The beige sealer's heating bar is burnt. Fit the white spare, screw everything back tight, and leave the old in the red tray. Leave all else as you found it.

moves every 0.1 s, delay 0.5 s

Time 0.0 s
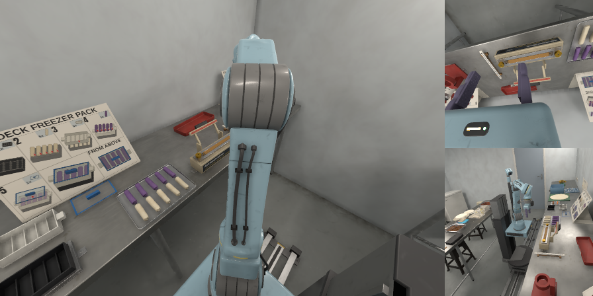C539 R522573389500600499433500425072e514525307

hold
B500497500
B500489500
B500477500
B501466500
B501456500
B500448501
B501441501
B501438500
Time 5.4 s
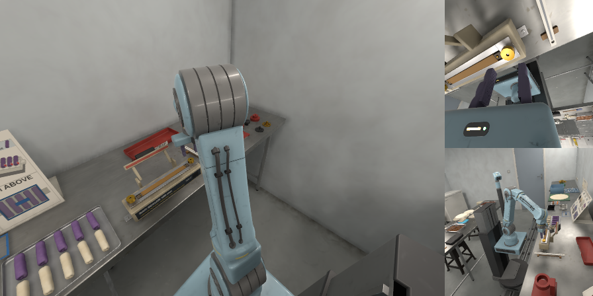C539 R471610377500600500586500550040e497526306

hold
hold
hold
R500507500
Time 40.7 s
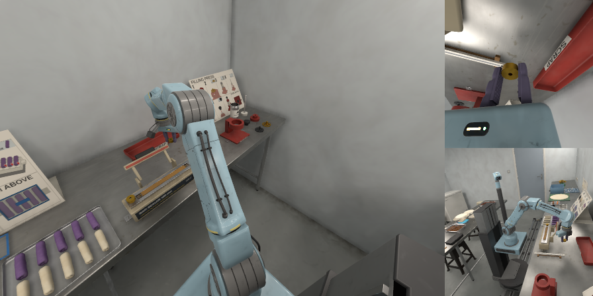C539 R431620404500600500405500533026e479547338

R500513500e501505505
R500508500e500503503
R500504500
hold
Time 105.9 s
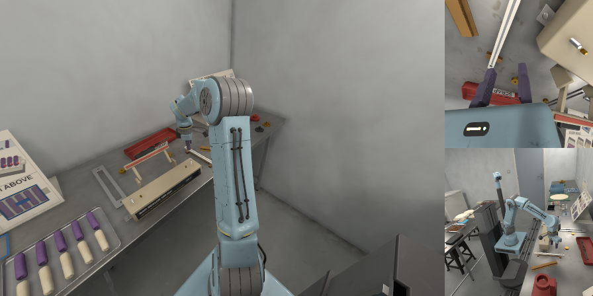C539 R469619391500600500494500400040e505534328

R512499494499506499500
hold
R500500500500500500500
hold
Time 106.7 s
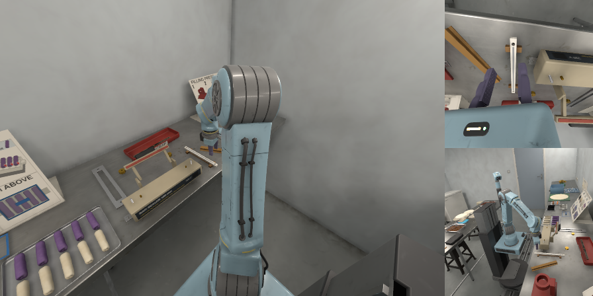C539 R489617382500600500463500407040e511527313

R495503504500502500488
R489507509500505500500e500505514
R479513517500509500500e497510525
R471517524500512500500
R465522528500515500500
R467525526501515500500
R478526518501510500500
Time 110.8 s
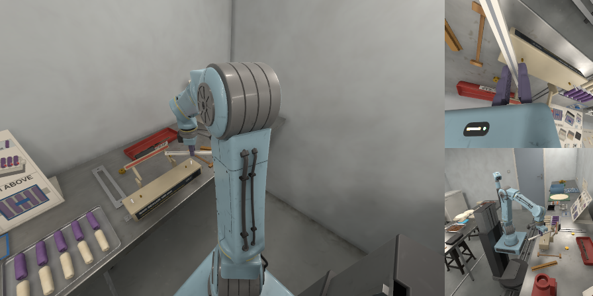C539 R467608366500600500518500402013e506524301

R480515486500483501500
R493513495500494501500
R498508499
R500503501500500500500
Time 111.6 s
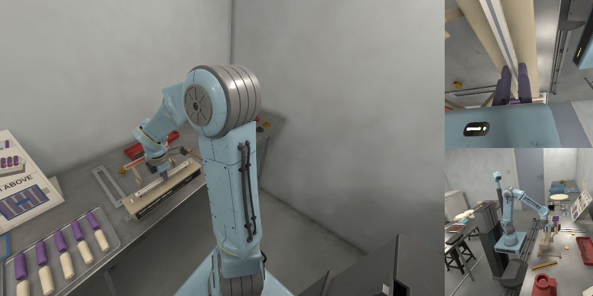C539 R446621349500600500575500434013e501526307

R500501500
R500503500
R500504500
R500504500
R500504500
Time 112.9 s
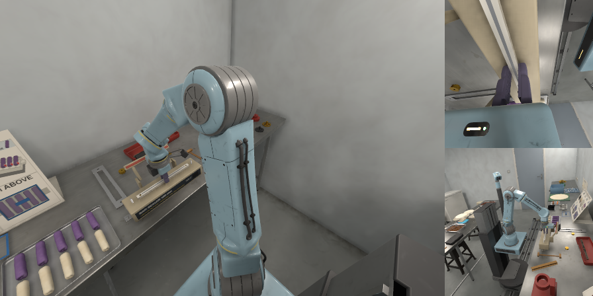C539 R446625349500600500575500434013e500526310

hold
hold
hold
hold
hold
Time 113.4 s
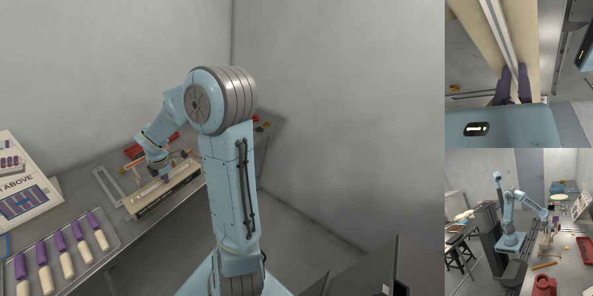C539 R446625349500600500575500434015e500526310

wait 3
R499501501
hold
hold
R500501500
hold
R501500500
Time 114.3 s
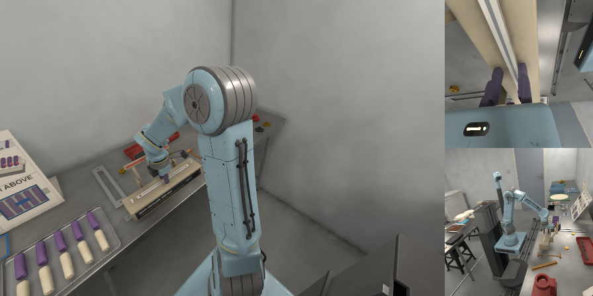C539 R446625349500600500575500434027e500526310

R501496499
R503490499500501500500
R508480504500503500500
R515474512500505500512
R526478522500508500500
R535487531500512500500
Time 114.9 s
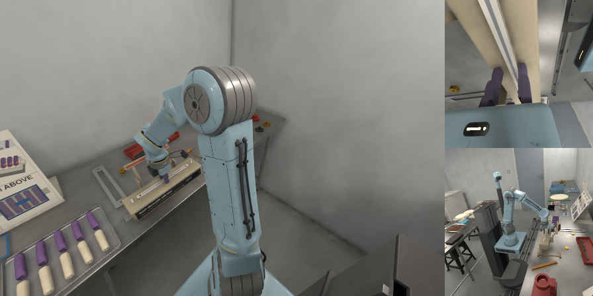C539 R446624349500600500575500434028e500526309

R540491536500514500500
R541492536500513500500
R541494535500513500500
R540497535500513500500
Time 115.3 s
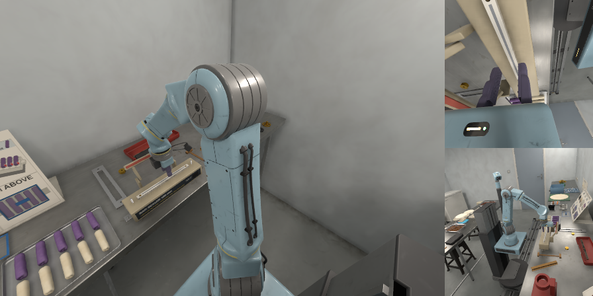C539 R455615356500600500568500427040e504524303

R539499535500513500500
R540502536500513500500
R541505536500514500500
R540507535500513499500e515510525
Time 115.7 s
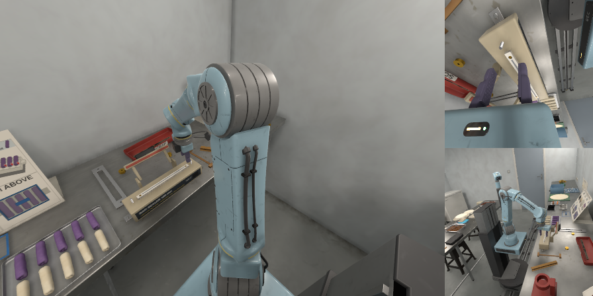C539 R472612372500600500552500415040e508525306

R539510535501513499500e516512527
R539512535501513500500
R537511533500512500500
R534510530500511500500
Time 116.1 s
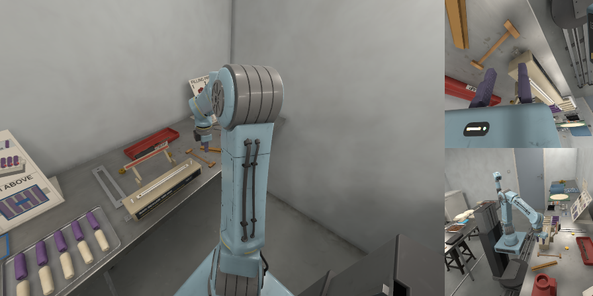C539 R487613385500600500536500407040e512527315

R525508522500508500500
R516505513501505500500
R507502506
hold
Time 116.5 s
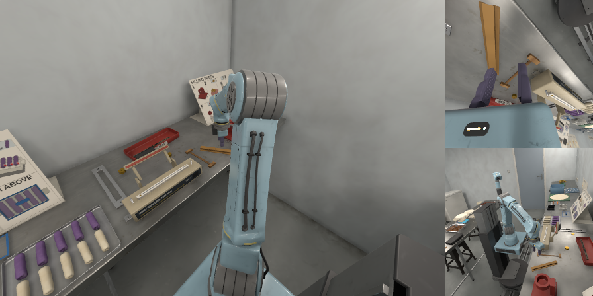C539 R504617401500600500518500402040e519533327

R500500501500500499500
R500500500
hold
hold
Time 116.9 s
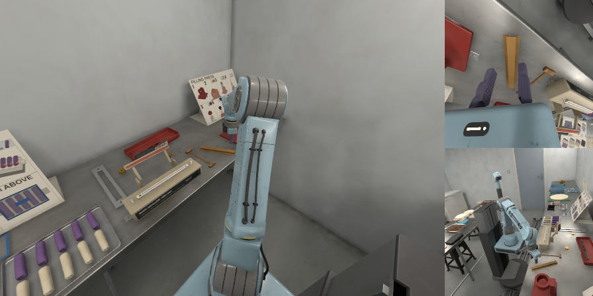C539 R512620407500600500509500400040e521536332

hold
hold
hold
hold
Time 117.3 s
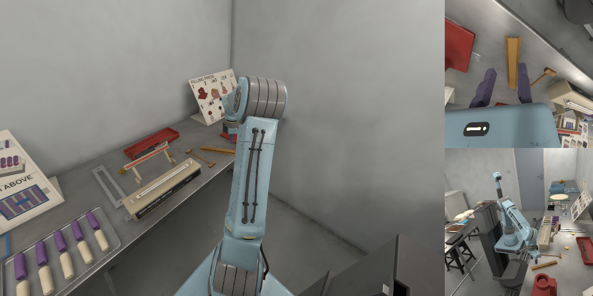C539 R512620407501600500509500400040e521536332

R495503501500502501492
R488507503500505501500
R478513505500510500500
R469518507500514500500
R464524508500516500500
R466527509500515500500
R477527506500510500500
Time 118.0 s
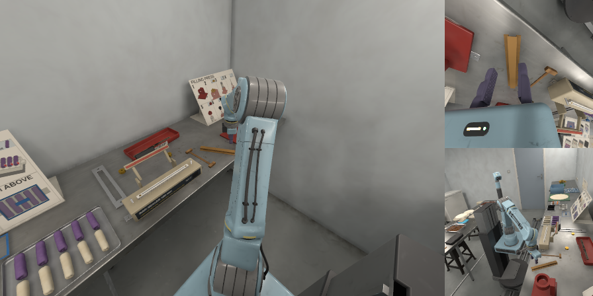C539 R509621408500600500505500400032e520537333

R491524503
R500515502
R501508503
R501503503
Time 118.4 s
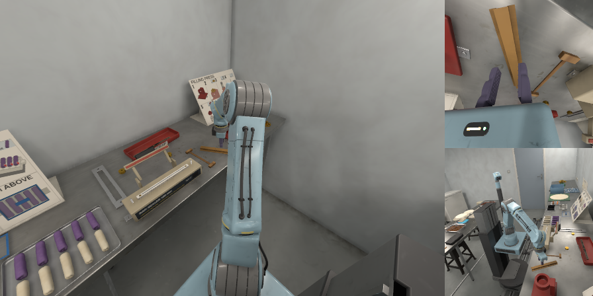C539 R494632411500600500482500402032e513541340

hold
R500500500
R500499500500501500468
hold
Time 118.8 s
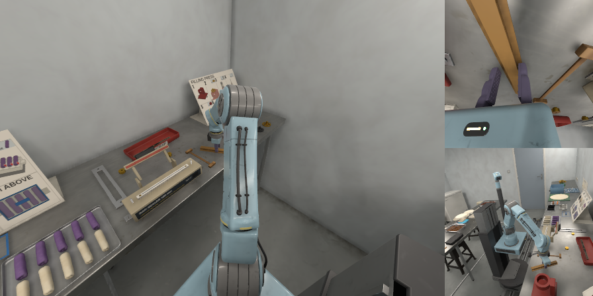C539 R493638412500600500480500402032e512544344

R500500500500500500500
hold
hold
hold
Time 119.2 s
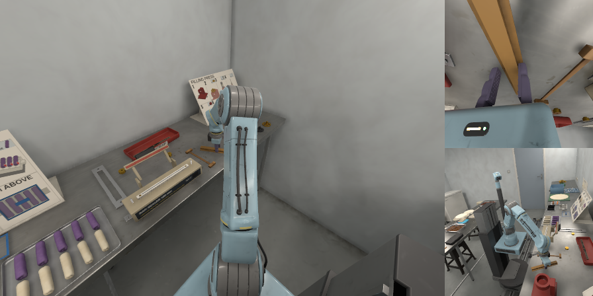C539 R493638413500600500480500402031e512545344

hold
hold
R500493500
R500484500
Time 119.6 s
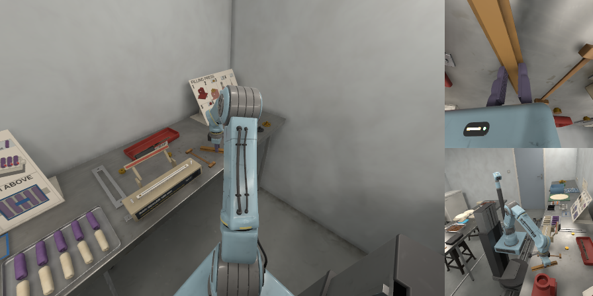C539 R493638413500600500480500402019e512545344

R500469499
R498458497500498500500
R491455488500489500500
R483459478500479500500
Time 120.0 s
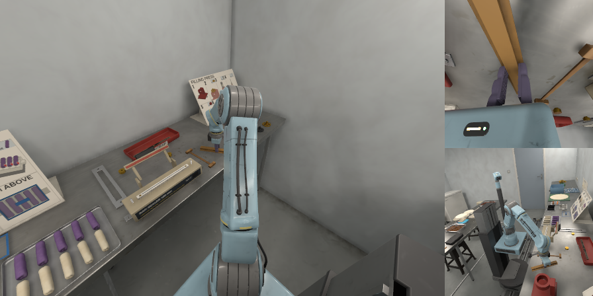C539 R493636413500600500480500402018e512544344

R476468468500469500500
R471479461499464500500
R468486458499462500500
R468490457500464500500
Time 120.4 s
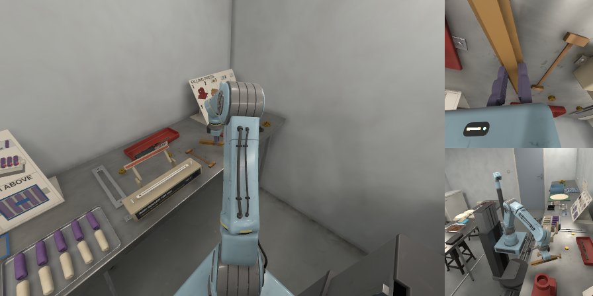C539 R492621410500600500486500401018e511539337

R467494456500468500500
R467498456500474500500
R467502456499481500500
R468504457499487500500
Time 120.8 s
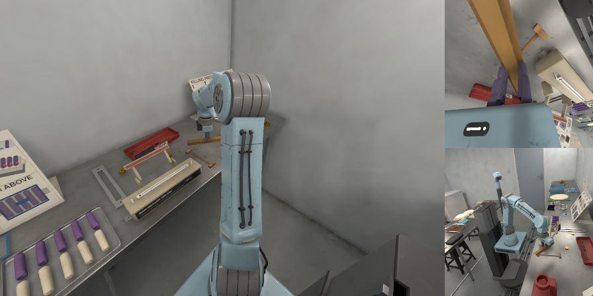C539 R480610395500600500536500407018e510531323

R468507458500493500500
R468510458500497500500
R469512458
R470513461499500499500
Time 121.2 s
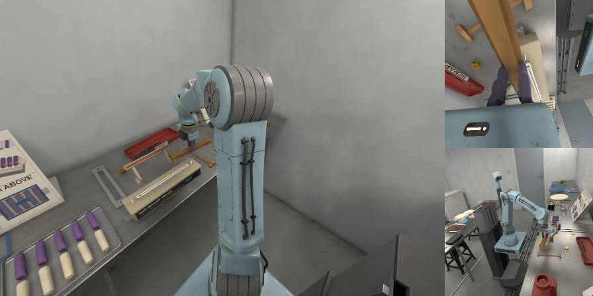C539 R466609376500600500570500428018e507526311

R479517474495500495500e492505516
R488522488492500492500
R496518498494500494500
R499510498498500498500
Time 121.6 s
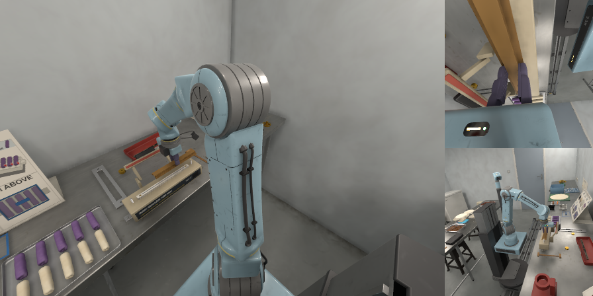C539 R451614355501600500575499434018e503524304

R502504498
R503502498
R502502499502500502500
R501503499504500504500
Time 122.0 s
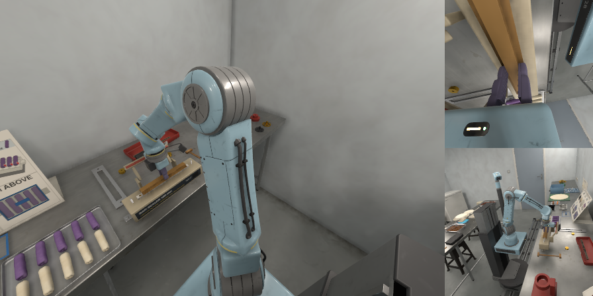C539 R446621349509599492574488434018e499527312

R500504500505500506500
R500505500505500506500
R500503501
R500502500501500501500
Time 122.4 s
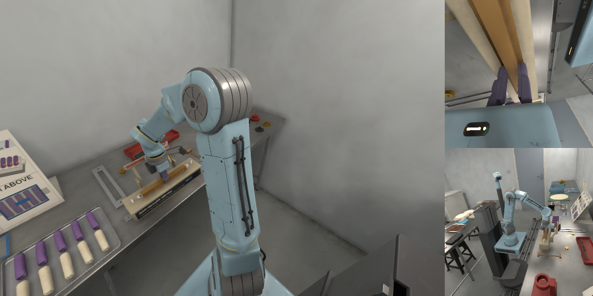C539 R447623349507600494575490434018e499527312

hold
hold
R500502500500500500513
hold
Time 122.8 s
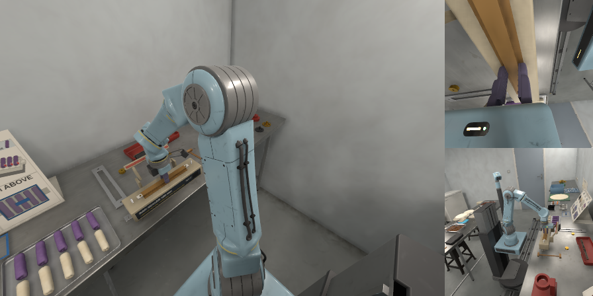C539 R447624349500600500575500434018e500526308

hold
hold
hold
hold
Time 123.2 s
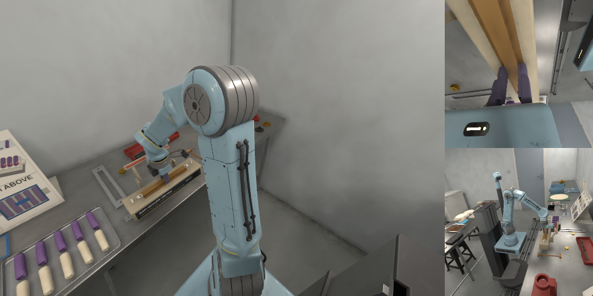C539 R447624349500600500575500434019e501526308

R501495499
R502490497500501500500
R498480493500504500500
R492473488500509500530
R482475477500519500500
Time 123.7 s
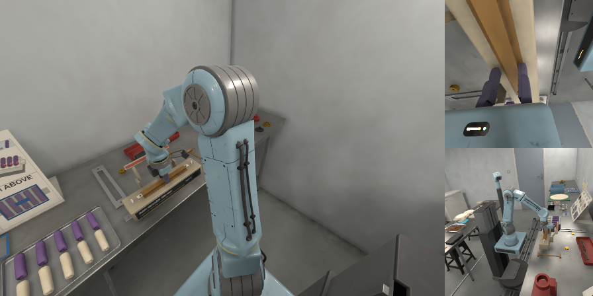C539 R447624349500600500575500434032e501526308

R474483467500528500500
R470487462500532500500
R469487461499533500500
R467489466499533500500
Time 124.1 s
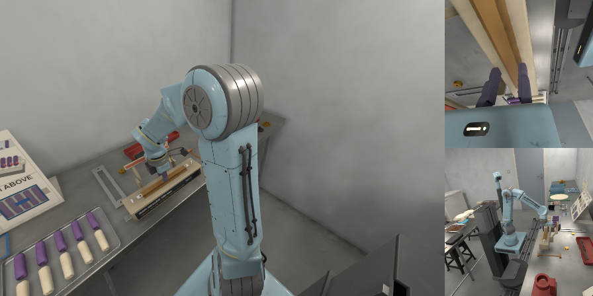C539 R445615345499600500567501426039e501524301

R465493472500533500500
R459498482500534500500
R455504494500533500500
R456510508500528500500
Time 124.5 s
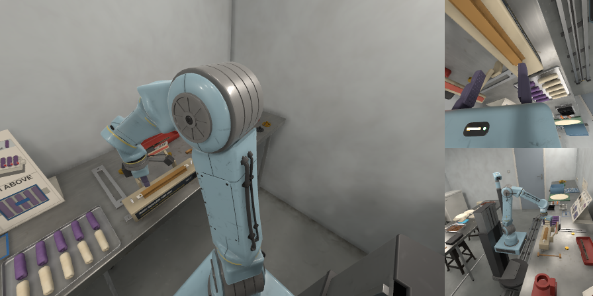C539 R432609329500600500527500404062e499523295

R461512514500522501500
R472510514500515501500
R481507511500510500500
R491503505
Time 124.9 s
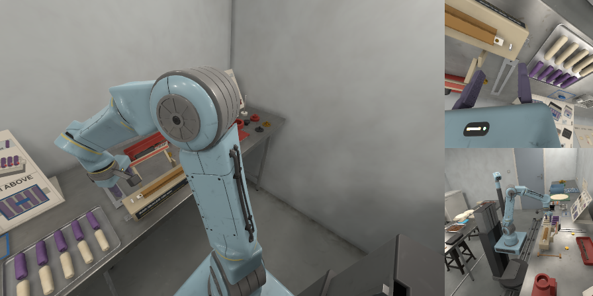C539 R416608322500600500483501401062e489526302

hold
R501500500500500501500
hold
R500500500
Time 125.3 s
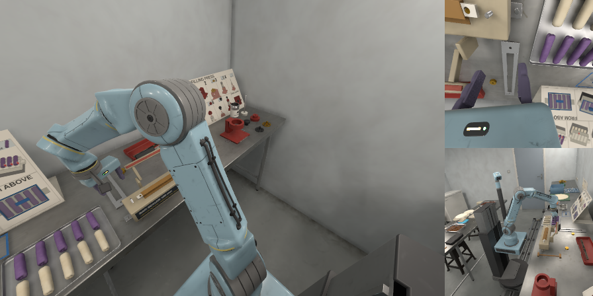C539 R403613327501600500459501409062e478532311

hold
hold
hold
hold
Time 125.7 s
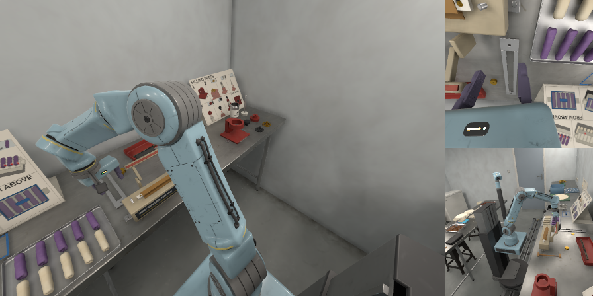C539 R402613328500600500458500409062e477532311

R495503505500502500500
R489508510500504500500
R478515518500506500500
R469520524500508500500
R464524530500510500500
R463525531500511500500
R462526532500512500500
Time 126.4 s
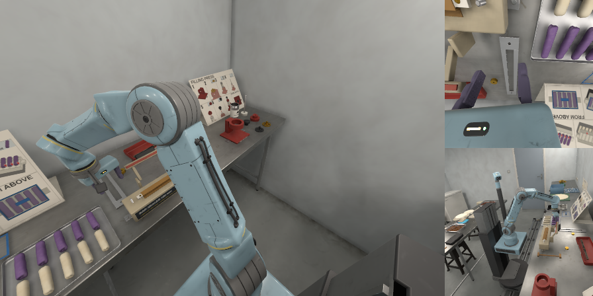C539 R399615331500600500454500411062e475534313

R464527529500511500500
R477527520500507501500e477529516
R489528511500503501500e488519513
R498519506e496509507
